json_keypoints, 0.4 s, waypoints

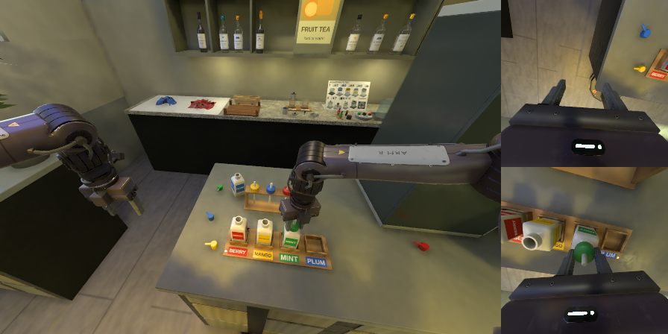R 457 -148 135, 0 -1 -100, 16 -99 0, 36. L 456 380 221, 0 0 -100, 1 -100 0, 72. Base. Camera 142 1 646, 78 0 -63, 0 -100 0
{"right": {"points": [458.0, -146.9, 255.5, 452.9, -120.1, 135.3, 462.1, -175.1, 135.6]}, "left": {"points": [456.1, 379.9, 340.8, 456.2, 333.7, 220.9, 455.7, 425.3, 220.6]}, "base": [0.0, 0.0, 0.000]}

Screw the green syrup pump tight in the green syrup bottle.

{"right": {"points": [460.0, -143.5, 254.7, 475.6, -125.2, 134.6, 442.5, -162.4, 134.9]}, "left": {"points": [456.3, 380.3, 340.9, 456.3, 334.1, 221.0, 455.9, 425.7, 220.7]}}
